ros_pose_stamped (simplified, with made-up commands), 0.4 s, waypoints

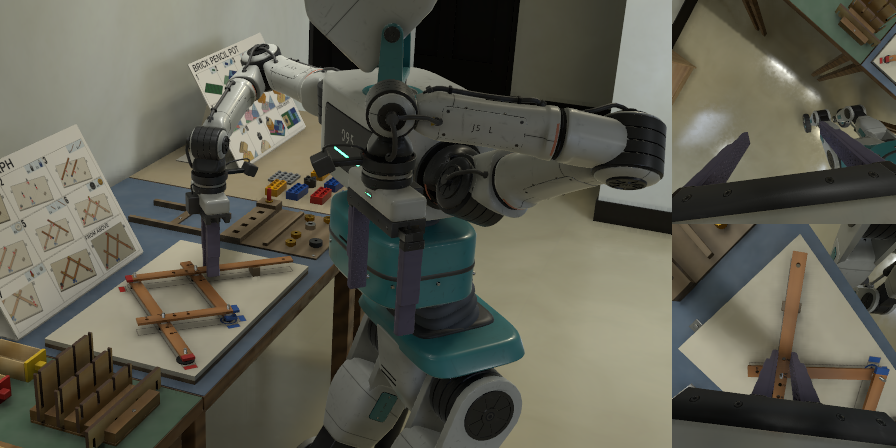R 282 -329 43, 0 0 -100, 7 100 0, 21. L 282 403 321, 0 0 -100, 0 -100 0, 128. Base. Camera 845 1489 942, -38 -84 -39, -91 40 4
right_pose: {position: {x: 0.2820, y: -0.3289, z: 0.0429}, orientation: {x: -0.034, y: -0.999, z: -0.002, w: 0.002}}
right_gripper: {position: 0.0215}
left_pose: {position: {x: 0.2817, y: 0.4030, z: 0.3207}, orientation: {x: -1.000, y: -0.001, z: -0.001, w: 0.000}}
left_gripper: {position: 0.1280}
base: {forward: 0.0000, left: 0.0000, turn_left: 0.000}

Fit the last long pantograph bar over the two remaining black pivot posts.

right_pose: {position: {x: 0.2821, y: -0.3289, z: 0.0426}, orientation: {x: -0.034, y: -0.999, z: -0.002, w: 0.001}}
right_gripper: {position: 0.0355}
left_pose: {position: {x: 0.2817, y: 0.4031, z: 0.3208}, orientation: {x: -1.000, y: -0.001, z: -0.001, w: 0.000}}
base: {forward: 0.0003, left: 0.0000, turn_left: 0.000}
